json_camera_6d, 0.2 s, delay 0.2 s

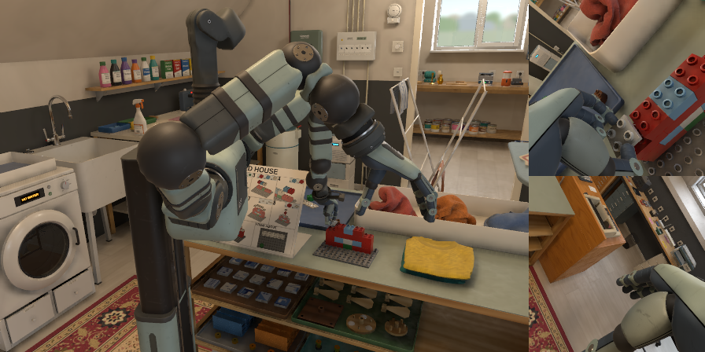R 202 54 648, 2 95 31, 99 2 -12, 81, tips 13 -10 103, 18 89 104, 3 90 105, -11 90 102. L 235 166 1446, 5 98 20, -47 20 -86, 17, tips 14 -19 91, 14 -58 92, 6 -38 54, -8 -35 48. Base. Camera 701, -2 -95 -31
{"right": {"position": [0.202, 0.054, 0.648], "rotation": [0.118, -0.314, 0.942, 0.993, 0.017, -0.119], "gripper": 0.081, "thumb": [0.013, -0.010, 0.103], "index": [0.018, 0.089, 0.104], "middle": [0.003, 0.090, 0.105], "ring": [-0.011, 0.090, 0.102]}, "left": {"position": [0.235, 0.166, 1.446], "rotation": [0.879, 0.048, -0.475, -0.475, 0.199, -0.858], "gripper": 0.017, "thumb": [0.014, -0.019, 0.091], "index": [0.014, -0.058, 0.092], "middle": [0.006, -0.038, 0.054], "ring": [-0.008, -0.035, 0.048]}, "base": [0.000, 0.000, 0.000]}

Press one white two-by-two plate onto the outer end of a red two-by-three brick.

{"right": {"position": [0.202, 0.055, 0.648], "rotation": [0.118, -0.313, 0.942, 0.993, 0.018, -0.118], "gripper": 0.081, "thumb": [0.013, -0.010, 0.103], "index": [0.018, 0.089, 0.104], "middle": [0.003, 0.090, 0.105], "ring": [-0.011, 0.090, 0.102]}, "left": {"position": [0.235, 0.178, 1.450], "rotation": [0.879, 0.044, -0.474, -0.473, 0.197, -0.859], "gripper": 0.002, "thumb": [0.014, -0.021, 0.089], "index": [0.015, -0.053, 0.090], "middle": [0.006, -0.038, 0.054], "ring": [-0.008, -0.035, 0.048]}, "base": [0.000, 0.000, 0.000]}
